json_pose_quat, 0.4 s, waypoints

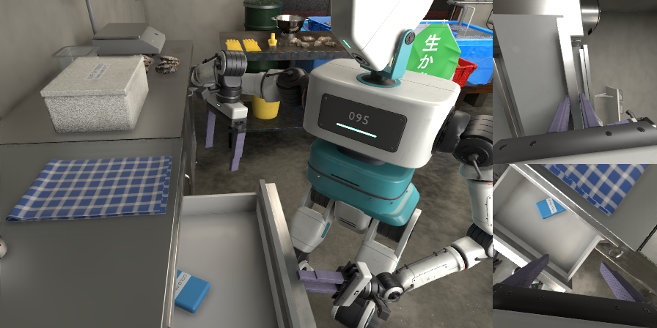R 293 -315 281, 13 -6 -99, -27 -96 3, 128. L 380 24 95, 69 -68 27, -19 19 96, 24. Camera 847 216 780, -64 -51 -57, -63 78 2
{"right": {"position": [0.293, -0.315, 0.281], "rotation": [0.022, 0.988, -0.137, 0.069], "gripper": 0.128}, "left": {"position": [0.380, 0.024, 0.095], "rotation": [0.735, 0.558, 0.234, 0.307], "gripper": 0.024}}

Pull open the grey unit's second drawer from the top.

{"right": {"position": [0.349, -0.235, 0.246], "rotation": [0.032, 0.967, -0.226, 0.115]}, "left": {"position": [0.375, 0.027, 0.094], "rotation": [0.738, 0.555, 0.231, 0.308], "gripper": 0.000}}
